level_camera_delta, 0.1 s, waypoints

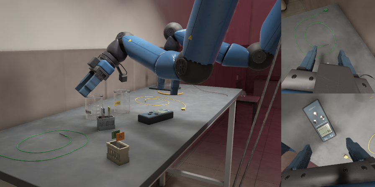R 108 181 1026, -8 100 3, -42 -6 91, 94. L -196 156 850, -65 71 -28, -40 0 92, 60. Base. Camera 302, 0 19 98, 100 0 0

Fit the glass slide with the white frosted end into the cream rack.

R500500500 L500500500500500500500 B494494500
